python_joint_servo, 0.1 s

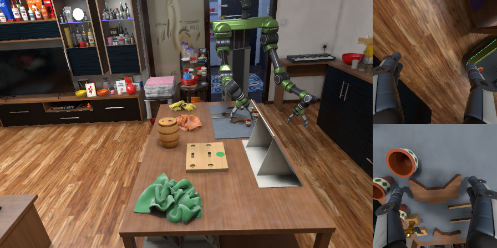R joints 18 53 48 41 -98 102, 733 -351 843, -5 3 -100, -37 -93 -1, 126, tips 0 -74 146, 12 73 147, -12 73 147. L joints 5 30 53 23 -113 35, 593 221 625, 5 -1 -100, -79 -61 -4, 126, tips 0 74 145, 12 -73 147, -12 -73 147. Torso joints 496. Base. Camera 2071 -1048 1552, -87 20 -44, 26 96 -6
right.servo_j([0.308, 0.921, 0.839, 0.715, -1.706, 1.783])
right.gripper.move(0.126)
right.move_thumb(0.000, -0.074, 0.146)
right.move_index(0.012, 0.073, 0.147)
right.move_middle(-0.012, 0.073, 0.147)
left.servo_j([0.081, 0.527, 0.919, 0.399, -1.978, 0.618])
left.gripper.move(0.126)
left.move_thumb(0.000, 0.074, 0.145)
left.move_index(0.012, -0.073, 0.147)
left.move_middle(-0.012, -0.073, 0.147)
torso.move(0.496)
base.move(0.000, 0.000, 0.000)

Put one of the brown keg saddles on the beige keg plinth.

right.servo_j([0.306, 0.907, 0.816, 0.707, -1.673, 1.756])
